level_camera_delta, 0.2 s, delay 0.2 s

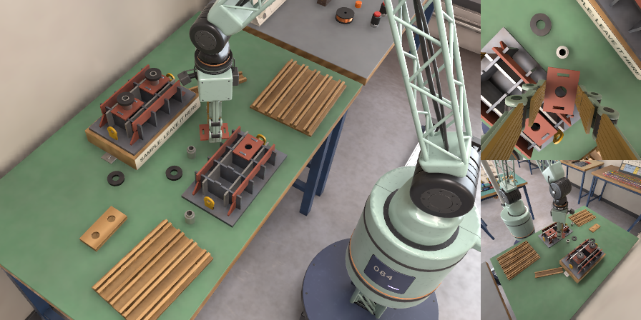R -38 1056 913, -1 100 2, -12 -2 99, 53. Base. Camera 2001, 3 80 60, 100 -3 0

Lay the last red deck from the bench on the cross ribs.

R520489419498438500490 B500500500
